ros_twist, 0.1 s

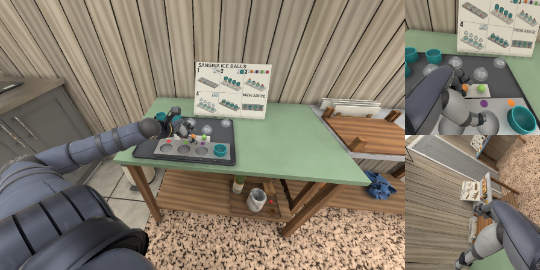R 421 -356 496, 89 45 7, 45 -85 -29, 96, tips 15 -12 123, 21 106 124, 4 106 125, -13 107 122, -28 104 102. L 516 360 81, 45 -53 -72, -76 -65 1, 43, tips 15 -6 124, 15 -86 125, 6 -43 74, -10 -41 66, -21 -39 59. Base. Head 34 41. Camera 120 47 515, 63 42 -65, 56 -83 0

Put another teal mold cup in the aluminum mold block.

right_twist: {linear: {x: 0.000, y: 0.000, z: 0.000}, angular: {x: 0.00, y: 0.00, z: 0.00}}
right_gripper: {position: 0.096}
right_thumb: {thumb_x: 0.000, thumb_y: 0.000, thumb_z: 0.000}
right_index: {index_x: 0.000, index_y: 0.000, index_z: 0.000}
right_middle: {middle_x: 0.000, middle_y: 0.000, middle_z: 0.000}
right_ring: {ring_x: 0.000, ring_y: 0.000, ring_z: 0.000}
right_little: {little_x: 0.000, little_y: 0.000, little_z: 0.000}
left_twist: {linear: {x: -0.025, y: 0.232, z: -0.004}, angular: {x: 0.02, y: 0.01, z: 0.32}}
left_gripper: {position: 0.043}
left_thumb: {thumb_x: 0.000, thumb_y: 0.000, thumb_z: 0.000}
left_index: {index_x: 0.000, index_y: 0.000, index_z: 0.000}
left_middle: {middle_x: 0.000, middle_y: 0.000, middle_z: 0.000}
left_ring: {ring_x: 0.000, ring_y: 0.000, ring_z: 0.000}
left_little: {little_x: 0.000, little_y: 0.000, little_z: 0.000}
cmd_vel: {linear: {x: 0.000, y: 0.000}, angular: {z: 0.00}}
head: {pan: 0.00, tilt: 0.00}
